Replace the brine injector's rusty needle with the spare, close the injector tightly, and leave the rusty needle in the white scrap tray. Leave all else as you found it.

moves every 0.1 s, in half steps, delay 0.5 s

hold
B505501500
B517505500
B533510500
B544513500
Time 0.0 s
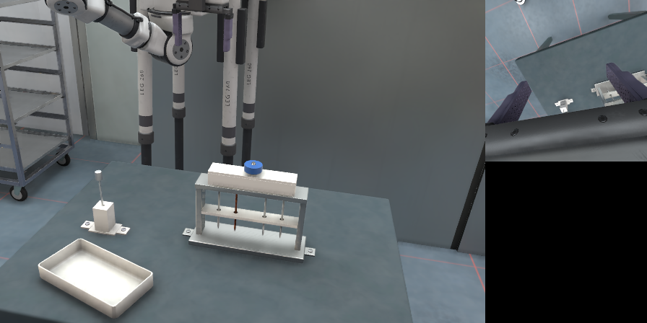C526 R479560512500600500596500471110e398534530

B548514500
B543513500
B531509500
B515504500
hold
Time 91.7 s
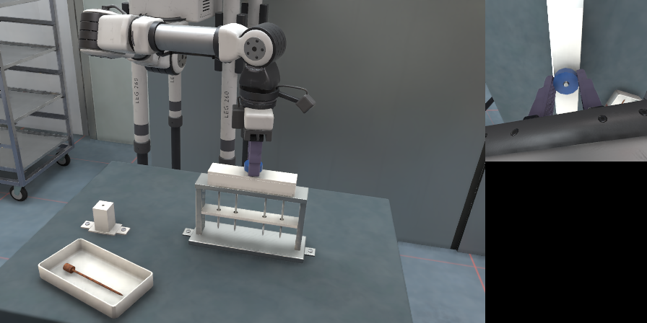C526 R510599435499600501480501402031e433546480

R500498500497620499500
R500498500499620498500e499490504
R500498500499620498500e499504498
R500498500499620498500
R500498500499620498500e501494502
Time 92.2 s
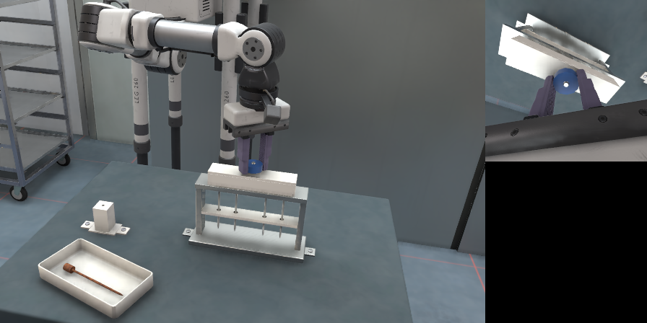C526 R510599435500600501403500475031e432545480

R500498500499620498500e497504499
R500498500499620498500
R500498500499612498500e501492502
R500498500499572498500
hold
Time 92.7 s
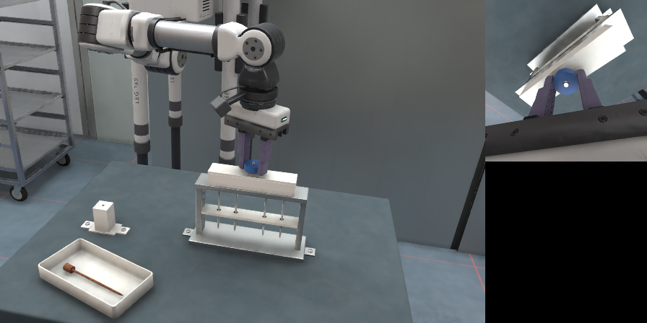C526 R510599435500600500435499576031e433544480

hold
hold
hold
hold
hold
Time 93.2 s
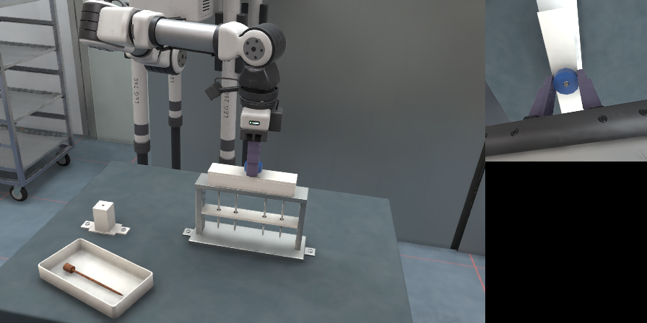C526 R510599435499600501516500599031e433544480

R500496500
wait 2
R500496500499500498511
R500496500499490498500
R500496500497448499500
R500496500497404499500
R500500500500384500500
R500502500501380502500
R500502500498380501500
R500500500498380501500
R500500500501380502500
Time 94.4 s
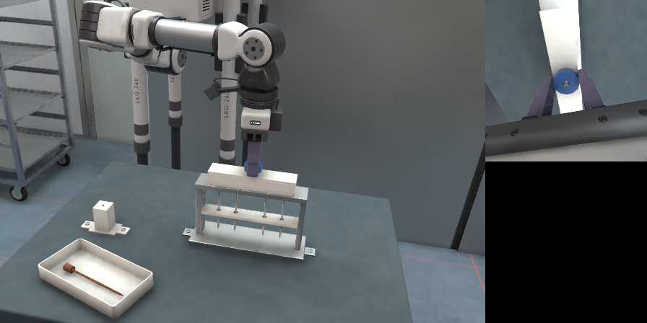C526 R510599435500600500490500600042e432545480

R500500500501380502500
R500500500500380500500
R500500500498380501500
R500502500498380501500
R500502500500380500500
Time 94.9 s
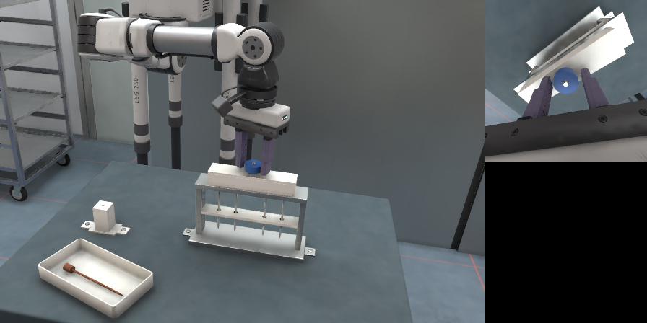C526 R510599435500600500406500535042e432551478

R500500500501380502500
R500498500499380503500
R501500502498380501500
R501502502500380500500
R500500500501380502500e501494502
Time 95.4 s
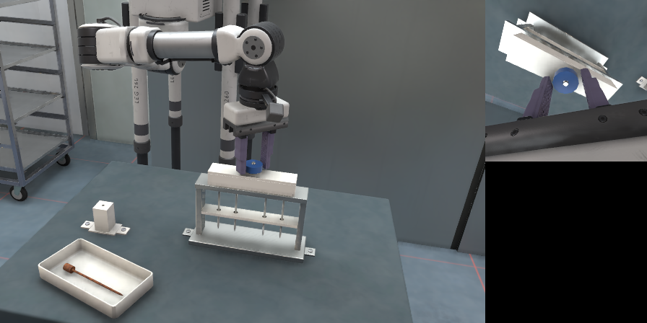C526 R510599435500600500427500431042e432555477

R499498498501380502500
R500498500500380500500
R500502500500380500500
R500502500498380501500
R500500500498380501500e500496500
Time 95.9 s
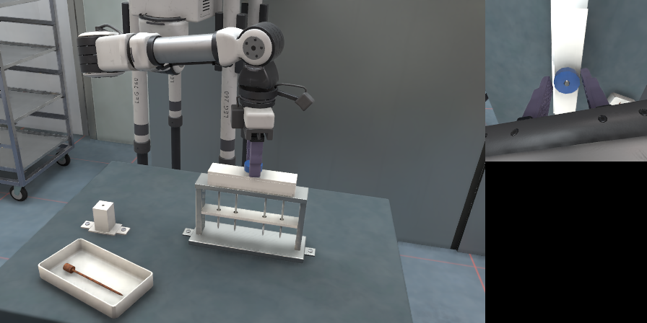C526 R510599435500600500530500405042e432557476

R500500500501380502500e499482504
R500500500501380502500
R500500500500380500500
R500500500500388500460
R500498500498432501460
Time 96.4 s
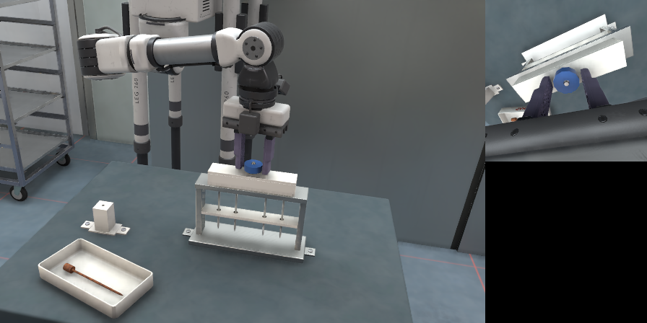C526 R510599435500600500599500485042e432558476

R500500500498486501460
R500500500500548500500
R500500500502594499500
R500500500502614499490
R500500500501618497490
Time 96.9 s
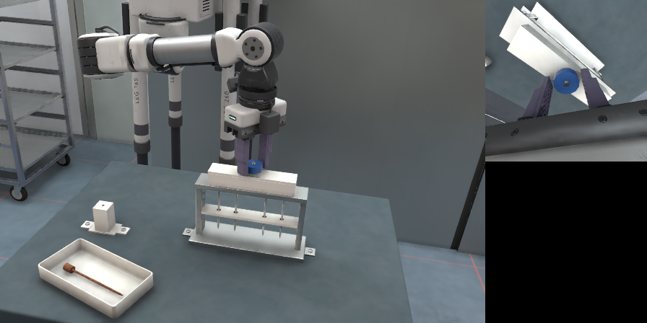C526 R510599435500600500562500578042e432558476

R500500500501620497490
R500500500501620497500
R500500500501620497500
R500500500501620496500
R500500500501618496500
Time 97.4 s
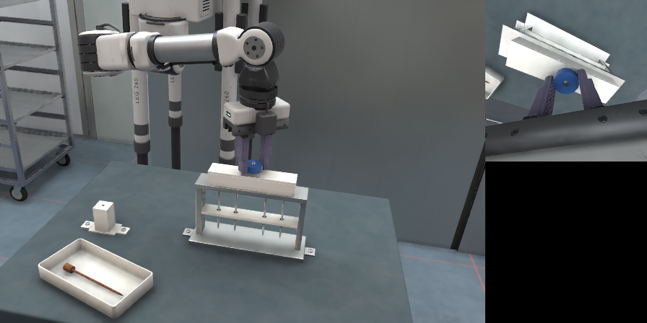C526 R510599435499600500597501525033e432555477

R500500500499618496500
R500500500499620496500
R500500500499620496500
R500500500497618497500
R498500501497618499500
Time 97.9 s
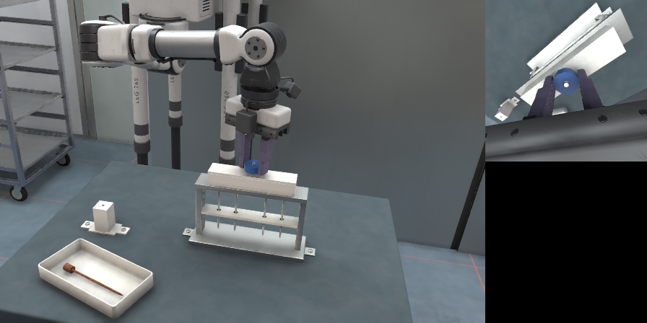C526 R510599435499600500565501424033e433551478

R498500501497620499500
R498500501497620499500e497492503
R498500501498620501500e496504499
R500500500500618500500
R500500500500618500500e498500501
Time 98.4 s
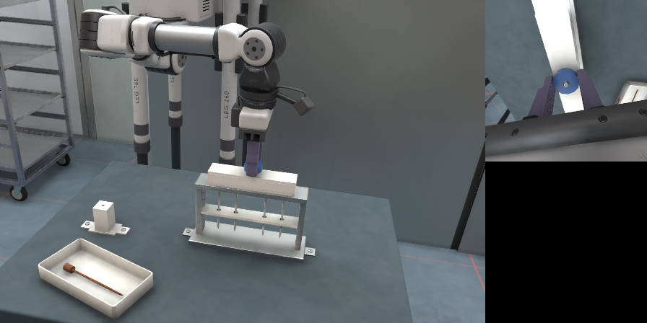C526 R510599435500600501462501408033e433546479

R500500500500620500500e498502501
R500500500500620500500
R501500502499618498500e497504499
R501500502499618498500
R500500500499620498500
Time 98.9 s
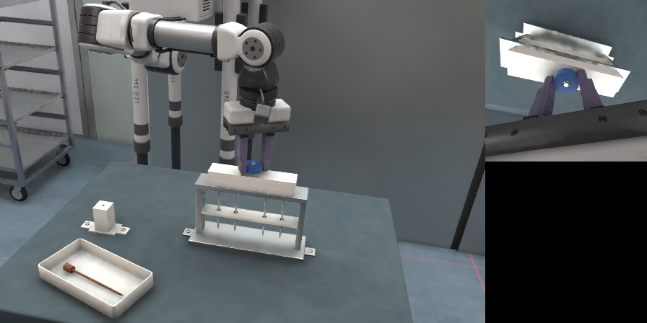C526 R510599434500600500400500493033e432545480

R500500500499620498500e502484506
R500500500499612498500
R502500499499576498500
R502500499499536498500
hold
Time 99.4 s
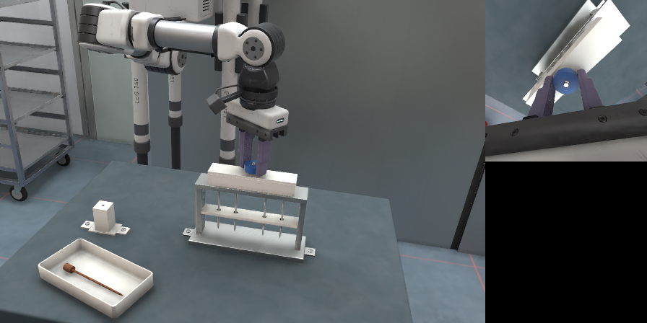C526 R510599435499600500449500586033e433543480

hold
R500500500499498498510
R500500500499488498500
R502500499499448498500
R502500499499406498500
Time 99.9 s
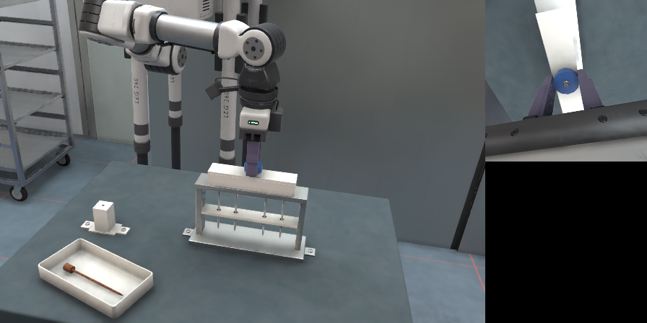C526 R510599435499600501516500599033e433541481

R500500500500384500500
R498500501498380501500
R500500500498380501500
R500500500500380500500
R500500500500380500500
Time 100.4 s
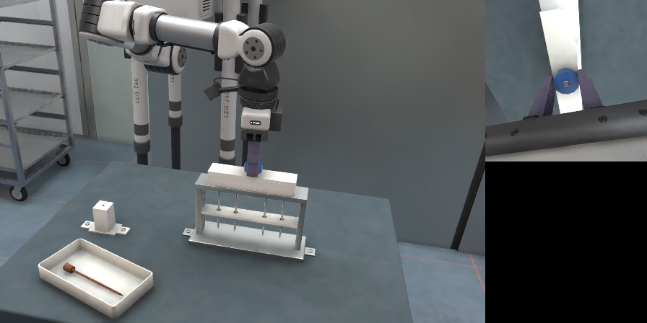C526 R510599435500600500490500600042e433543481

R500500500498380501500
R500500500499380503500
R500500500499380503500
R500500500500382500500
R500500500500382500500
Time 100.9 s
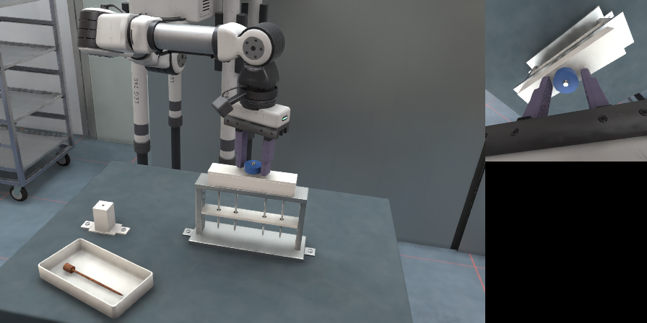C526 R510599435500600500406500535043e432549479

R499500498501380502500
R500502500499388503460
R501502502500432500460
R500500500500482500460
R500500500500528500500
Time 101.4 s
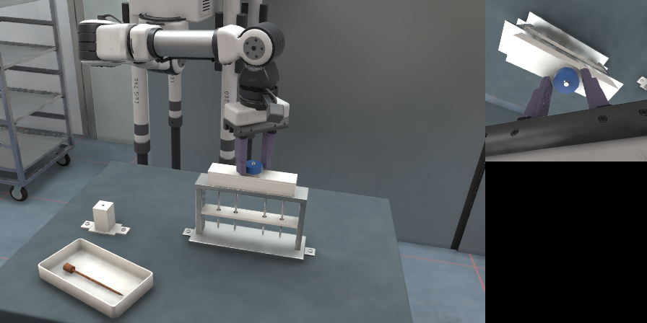C526 R510599435500600500427500432043e432553477

R500500500500558500465
R500500500500566500500e500500500
R500500500499562498500
R500500500499558498500
R500500500500558500500
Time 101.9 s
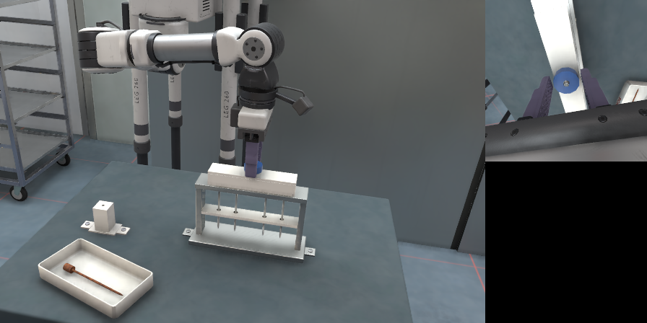C526 R510599435500600500478500402032e432555477

R500500500500558500500
R500500500499558498500
R500500500499560498500
R500500500499560498500
R500500500499558498500
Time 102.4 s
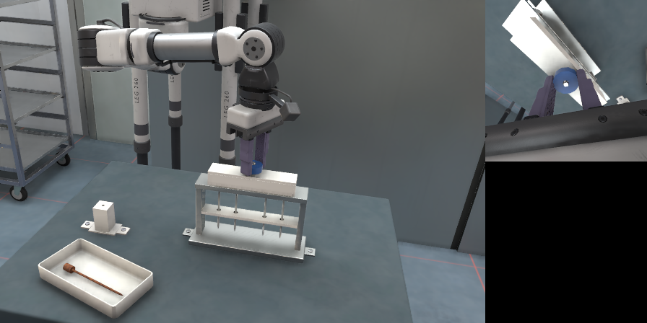C526 R510599435500600500429500430031e432554477

R500500500499558498500
R500500500499558498500
R500500500499558498500
R500500500499558498500
R500500500499558498500
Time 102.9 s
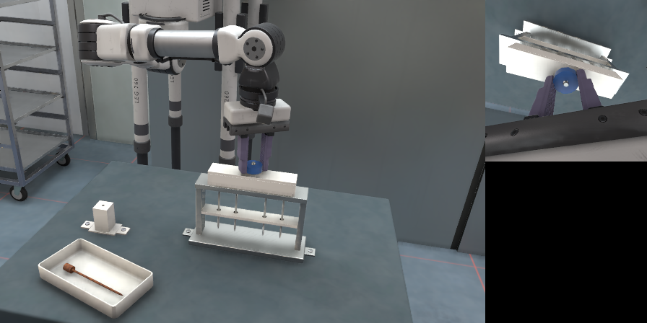C526 R510599435499600500402499478031e432551478

R500500500500488500500
hold
hold
hold
hold
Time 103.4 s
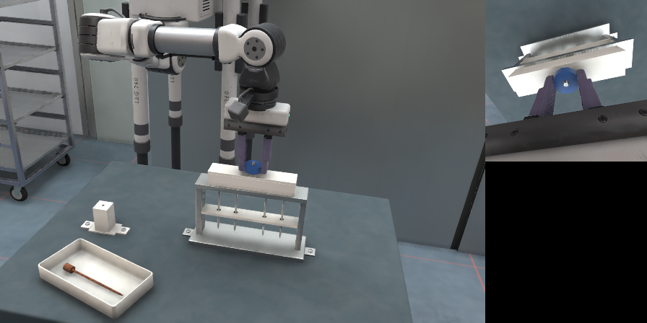C526 R510599435499600500405499530031e432548479

R500500500500518500500
R499500498499540498500
R499502498499554498500
R499502498499552498500
R499502498499536498500
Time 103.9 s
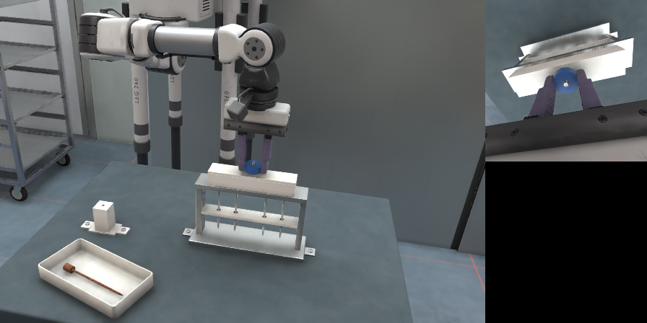C526 R510599435499600500402499521031e432549479

hold
hold
R500502500499508498529
hold
hold
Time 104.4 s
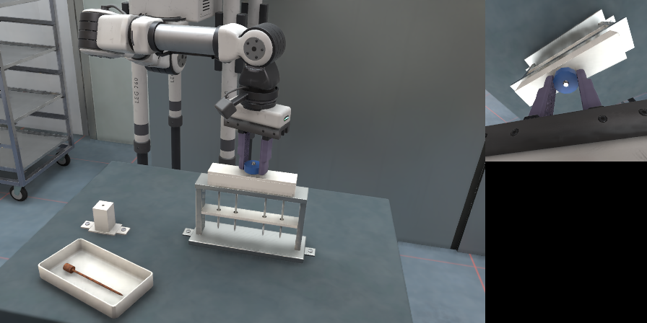C526 R510599435499600500414499552031e432547479

hold
R500498500500504500500
hold
R500496500
R500480500
R501458502
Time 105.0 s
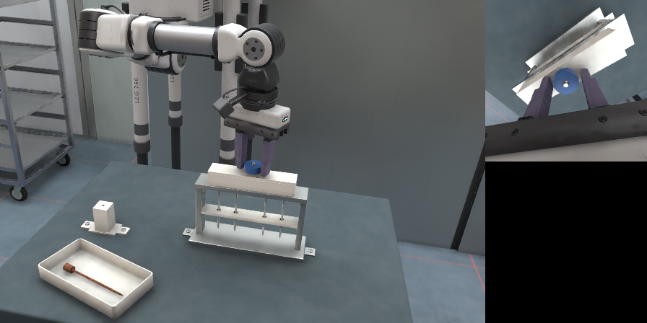C526 R510600435500600500416500554056e432547479

R497432510
R490416520
R479418542
R472434559
R475454554
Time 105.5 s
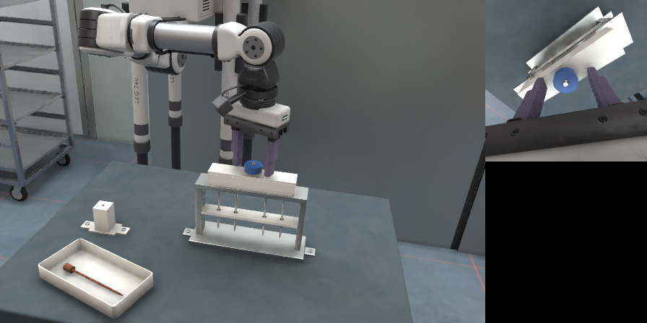C526 R510596435500600500417500555060e433545480

R483472540
R490488520
hold
R500500500
hold
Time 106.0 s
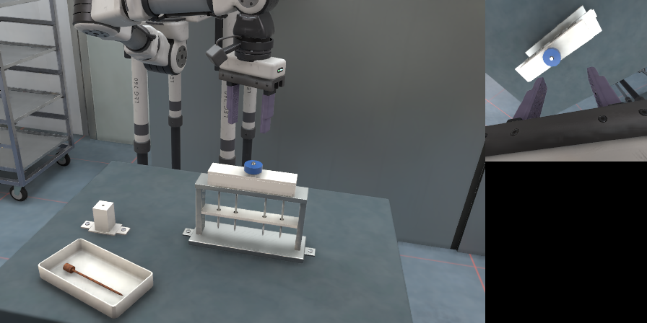C526 R505577444500600499417500555060e426535486

hold
hold
R500502500
hold
R500502500
hold
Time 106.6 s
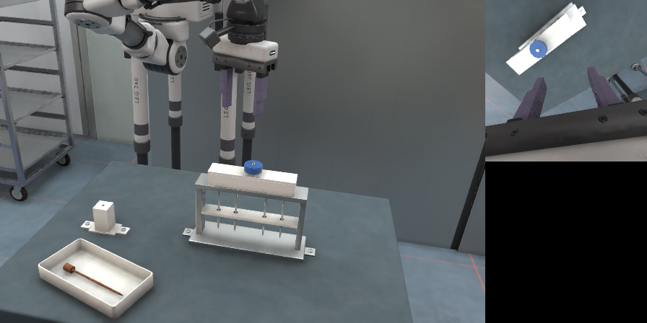C526 R503574448500600500417500555060e425534487

hold
hold
hold
hold
hold
hold
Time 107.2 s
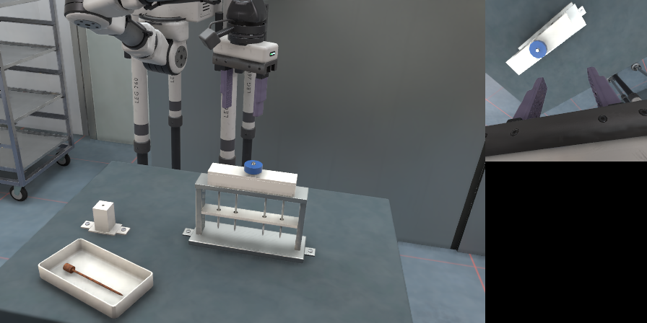C526 R503575448500600500417500555060e425534487

hold
hold
hold
hold
hold
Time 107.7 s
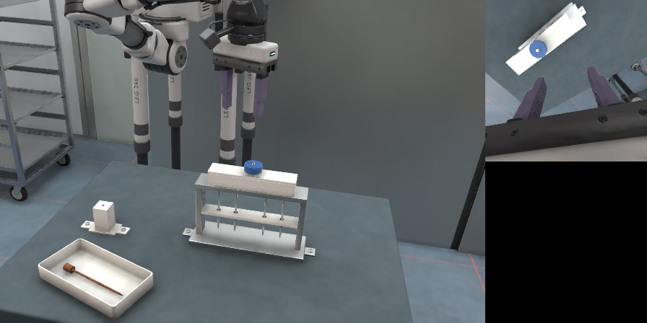C526 R503575448500600500417500555060e425534487

done
